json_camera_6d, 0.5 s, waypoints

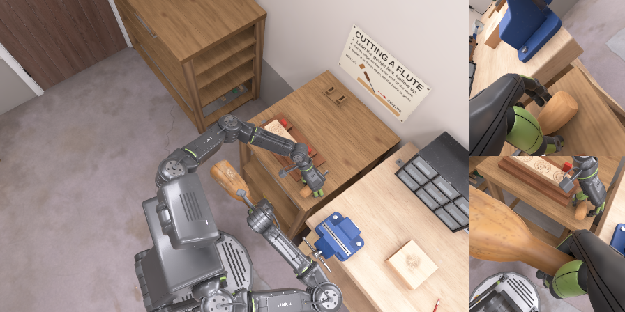R 63 210 1266, -41 37 83, 70 -46 55, 0, tips 13 49 119, 21 43 123, 6 35 117, -11 44 118, -27 46 108. L 330 141 1475, 13 36 93, -60 -72 36, 56, tips 15 -12 124, 23 -82 125, 6 -83 125, -10 -40 66, -21 -39 60. Base. Camera 2278, -2 -42 -91
{"right": {"position": [0.063, 0.210, 1.266], "rotation": [-0.587, -0.806, 0.071, 0.699, -0.460, 0.547], "gripper": 0.000, "thumb": [0.013, 0.049, 0.119], "index": [0.021, 0.043, 0.123], "middle": [0.006, 0.035, 0.117], "ring": [-0.011, 0.044, 0.118], "little": [-0.027, 0.046, 0.108]}, "left": {"position": [0.330, 0.141, 1.475], "rotation": [-0.789, 0.602, -0.124, -0.601, -0.715, 0.356], "gripper": 0.056, "thumb": [0.015, -0.012, 0.124], "index": [0.023, -0.082, 0.125], "middle": [0.006, -0.083, 0.125], "ring": [-0.010, -0.040, 0.066], "little": [-0.021, -0.039, 0.060]}, "base": [0.000, 0.000, 0.000]}

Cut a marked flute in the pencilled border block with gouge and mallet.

{"right": {"position": [0.062, 0.209, 1.265], "rotation": [-0.584, -0.810, 0.050, 0.695, -0.467, 0.548], "gripper": 0.000, "thumb": [0.021, 0.078, 0.100], "index": [0.016, 0.012, 0.100], "middle": [0.005, 0.035, 0.117], "ring": [-0.011, 0.043, 0.119], "little": [-0.026, 0.046, 0.108]}, "left": {"position": [0.330, 0.140, 1.478], "rotation": [-0.786, 0.606, -0.125, -0.606, -0.713, 0.353], "gripper": 0.045, "thumb": [0.015, -0.018, 0.124], "index": [0.023, -0.077, 0.125], "middle": [0.006, -0.078, 0.125], "ring": [-0.010, -0.040, 0.066], "little": [-0.021, -0.039, 0.060]}, "base": [0.000, 0.000, 0.000]}
